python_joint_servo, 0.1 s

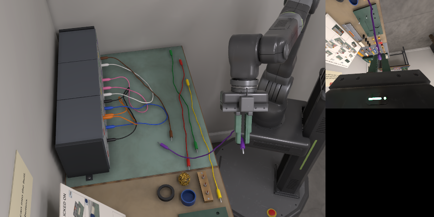R joints -75 11 63 19 72 -28, 191 504 372, -14 62 -77, -98 -22 1, 11. Torso joints 358. Base. Camera 263 1071 1130, 15 -63 -77, -97 -22 -1
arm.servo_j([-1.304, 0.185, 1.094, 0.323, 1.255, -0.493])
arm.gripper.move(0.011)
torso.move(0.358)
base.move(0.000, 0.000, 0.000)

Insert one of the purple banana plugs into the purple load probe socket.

arm.servo_j([-1.224, 0.121, 1.129, 0.253, 1.301, -0.406])
arm.gripper.move(0.000)
